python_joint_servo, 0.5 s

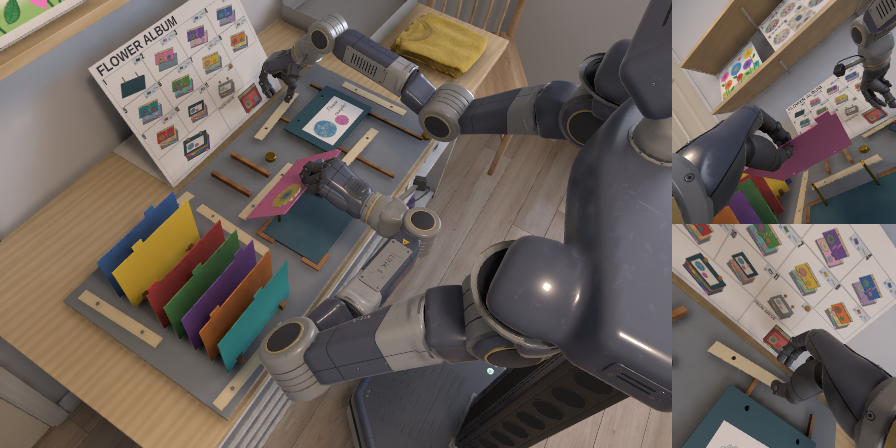R joints 8 59 -10 38 15 -59 -10, 735 -229 75, 0 0 -100, 99 11 0, 30, tips 15 24 124, 24 69 125, 6 69 125, -10 40 66, -22 39 60. L joints 27 53 -114 114 -42 -95 94, 479 24 183, 78 -1 -62, -62 0 -78, 0, tips 15 -41 123, 23 -51 125, 7 -51 124, -10 -42 56, -22 -42 51. Torso joints 601. Base. Camera 161 547 941, 24 -51 -83, -85 -53 7
right.servo_j([0.145, 1.032, -0.177, 0.656, 0.260, -1.037, -0.176])
right.gripper.move(0.030)
right.move_thumb(0.015, 0.024, 0.124)
right.move_index(0.024, 0.069, 0.125)
right.move_middle(0.006, 0.069, 0.125)
right.move_ring(-0.010, 0.040, 0.066)
right.move_little(-0.022, 0.039, 0.060)
left.servo_j([0.477, 0.926, -1.996, 1.984, -0.725, -1.664, 1.639])
left.gripper.move(0.000)
left.move_thumb(0.015, -0.041, 0.123)
left.move_index(0.023, -0.051, 0.125)
left.move_middle(0.007, -0.051, 0.124)
left.move_ring(-0.010, -0.042, 0.056)
left.move_little(-0.022, -0.042, 0.051)
torso.move(0.601)
base.move(0.000, 0.000, 0.000)

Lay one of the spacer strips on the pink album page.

right.move_index(0.024, 0.070, 0.125)
right.move_little(-0.021, 0.039, 0.060)
left.servo_j([0.444, 0.667, -2.191, 1.648, -1.323, -1.764, 1.827])
left.move_thumb(0.020, -0.075, 0.103)
left.move_index(0.018, -0.031, 0.115)
left.move_middle(0.004, -0.035, 0.114)
left.move_little(-0.021, -0.041, 0.051)
